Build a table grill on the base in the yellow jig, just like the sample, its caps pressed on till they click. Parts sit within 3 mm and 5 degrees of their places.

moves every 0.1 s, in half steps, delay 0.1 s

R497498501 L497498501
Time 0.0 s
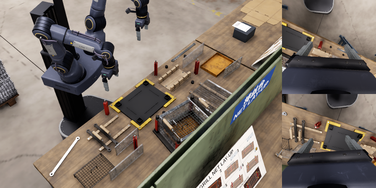C548 R446802543500600500538500592110e375712549 L490791636500600500538500592110e435712689

B503502497
B511508488
R502500501 L502500501 B522516475
B533523463
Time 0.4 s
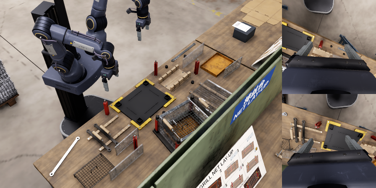C548 R448802542500600500542500591110e377712551 L494791633500600500542500591110e443712688

B541528455
B546531449
B551534443
B552534442
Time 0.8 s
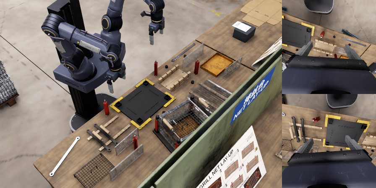C548 R458802537500600500555500584110e388712556 L517791620500600500555500584110e474712682

B551534444
B547532448
B538526457
B530521466
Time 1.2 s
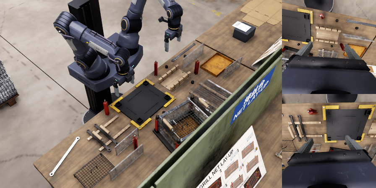C548 R466802530500600500567500574110e400712559 L538791603500600500567500574110e504712671

B520514478
B509506490
hold
hold
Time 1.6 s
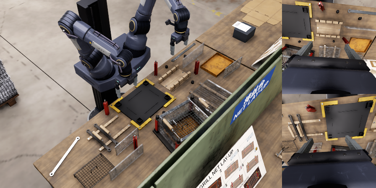C548 R468802528500600500570500572110e403712560 L543791598500600500570500572110e512712667

hold
hold
hold
hold
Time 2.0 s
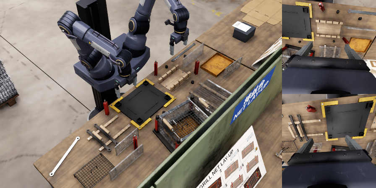C548 R468802528500600500570500572110e403712560 L543791598500600500570500572110e512712667

hold
R488494502500496500500 L502494505500504500500
R474492505500492500460 L511492511500508500460
R445504508500484500460 L526502521500518500460
R417518511500474500460 L539516531500528500460
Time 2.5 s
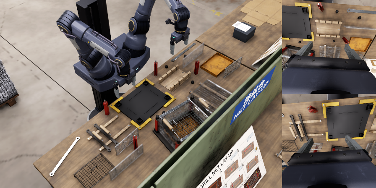C548 R464802528500600500566500575110e399712563 L544790599500600500573500568109e512712668

R401528514500468500500 L545526538500534500460
R397536514500466500500 L550532542500536500460
R407546511500466500500 L553536544500538500460
R425552510499470502460 L554536542499538497460
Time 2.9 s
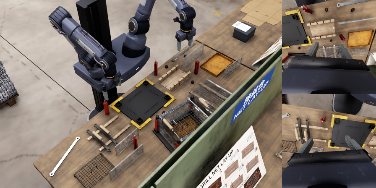C548 R443809531501600500547499588100e388712573 L555797607499600500588500548070e514713668

R454550507499480502460 L555536540499538497460
R479538504500488500465 L552536541500538500473
R493520501 L552536541500538500500
L554534542501538498500
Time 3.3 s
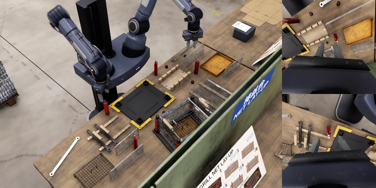C548 R435818531500600500535500594054e388712573 L565804615499600500597500524026e517714668

L553536544501538498500
L552536543500538500500
L553536544500540500500
L552534541499538497500
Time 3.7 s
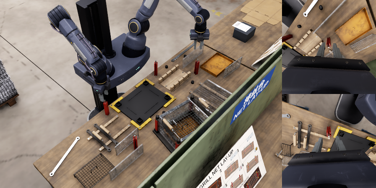C548 R435819531500600500534500594044e388712573 L578813625499600500600501492026e524718666

L552534541499538497500
L552534543500538500500
L552536541500538500500
L551538540500540500500
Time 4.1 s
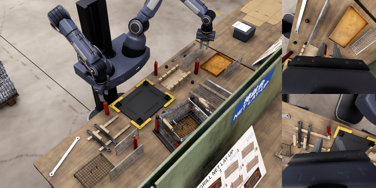C548 R435819531500600500535500594044e388712573 L590821634499600500593501464026e532723666

L547540539501540498500
L542544535501538498500
L529552523499534497500
L518554514498530499500
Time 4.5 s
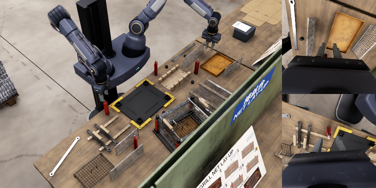C548 R435819532500600500535500594044e388712573 L600830641500600500579500439026e541730667

L507548509500522500500
L503534503501510498500
L498518499501504498500
L497504501
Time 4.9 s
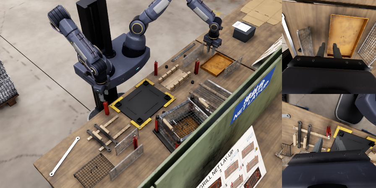C548 R435819532500600500535500594044e388712573 L602840643500600500571500429026e545734667

hold
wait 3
R497500501 L497496501
hold
hold
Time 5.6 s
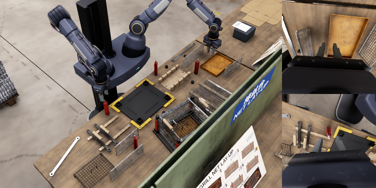C548 R435819532500600500535500594044e388712573 L602840643500600500570500429026e544733667

hold
R496510500
R496524500
R496546500
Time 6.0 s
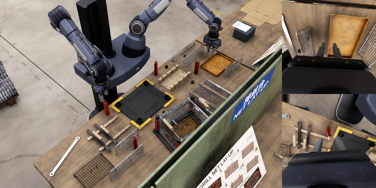C548 R434820532500600500535500594044e389712572 L602840643500600500570500429026e544733667

R497566501497500501500
R497576501
R497570501
R497550501
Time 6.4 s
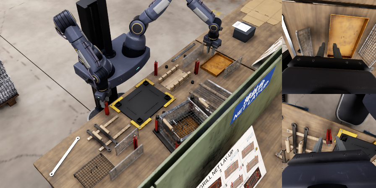C548 R434835531499600500534501594044e397712563 L602840643500600500570500429026e544733667

R497528501
R497512501
hold
hold
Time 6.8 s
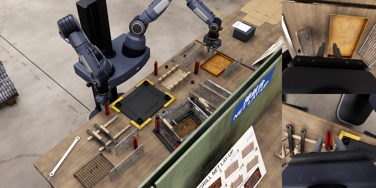C548 R434840532500600499535501594044e403714556 L602840643500600500570500429026e544733667

R500498500501500498460
R500498500501500498460
R498498499500500500460
hold
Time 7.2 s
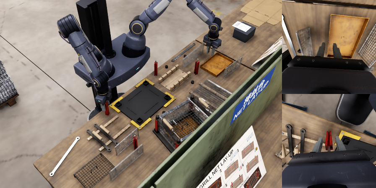C548 R434840531500600500535500594031e403714556 L602840643500600500570500429026e544733667

R497500501500500500469
hold
hold
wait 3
R500488500
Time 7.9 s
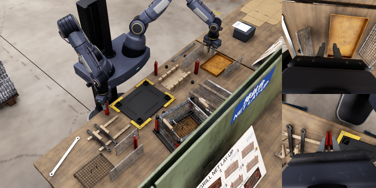C548 R434840531500600500535500594020e403714556 L602840643500600500570500429026e544733667

R505476498500504500500
R520462493500508500500 L497498501
R538454487500512500500
R560454479500518500500
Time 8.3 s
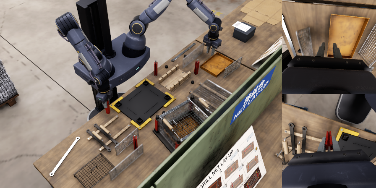C548 R437834530500600500538500592020e400713559 L602840643500600500570500429026e544733667

R578462474500520500500
R593472469500520500500
R601480466500522500500
R603486465501522498500
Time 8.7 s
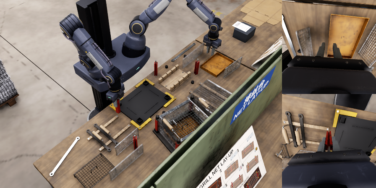C548 R458827523499600500554501584020e410714554 L602840643500600500570500429026e544733667

R601488464499522497500
R591498468499520497500
R580508474500518500500
R558516480500514500500
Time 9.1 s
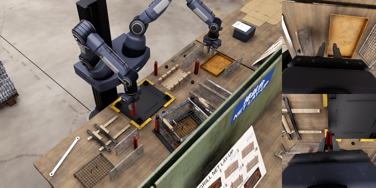C548 R478826516499600500566500575020e425719546 L602840643500600500570500429026e544733667

R536522487498510499500
R514518493499506497500
R503514499
hold
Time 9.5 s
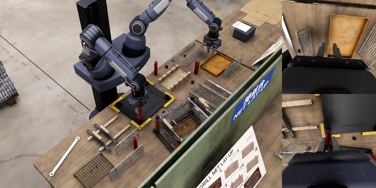C548 R483831514500600500570500572020e430722544 L602840643500600500570500429026e544733667

hold
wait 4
R497500501
R496502500
R496506500
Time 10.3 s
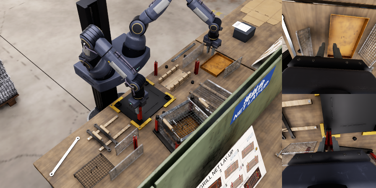C548 R483831515500600500570500572020e431722544 L602840643500600500570500429026e544733667

R496508500
R496510500
R496512500
R497510501
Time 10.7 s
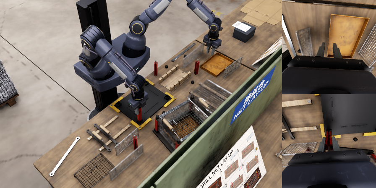C548 R483833515500600500570500572020e431723543 L602840643500600500570500429026e544733667

R497506501
R497502501
hold
hold
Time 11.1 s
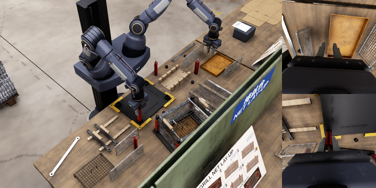C548 R483835515500600500570500572020e432723543 L602840643500600500570500429026e544733667

R497504501 L497506501
R497508501 L497516501
R497510501 L497532501
R497508501 L496546500
R497504501 L496550500
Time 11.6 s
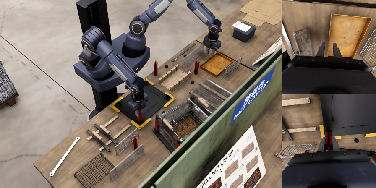C548 R483837515500600500570500572020e433724542 L602845643500600500570500429026e547736666

L497548501498500499500
L500534500
L498520499
L497508501
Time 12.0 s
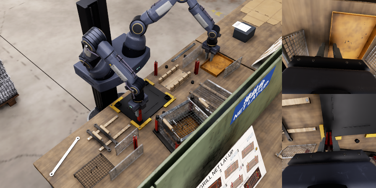C548 R483837515500600500570500572020e433724542 L602854643500600500570500429026e550740666

hold
hold
R497500501500500500516 L498496499500500500474
hold
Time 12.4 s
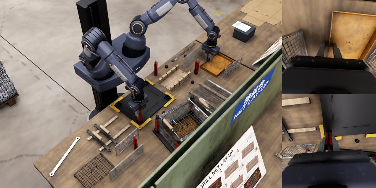C548 R483837515500600500570500572020e433724542 L601855643500600500570500429026e551741665

hold
hold
hold
hold
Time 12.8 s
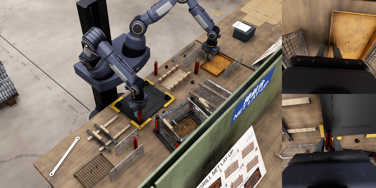C548 R483837515500600500570500572036e433724542 L601855643500600500570500429026e551741665

hold
hold
hold
hold
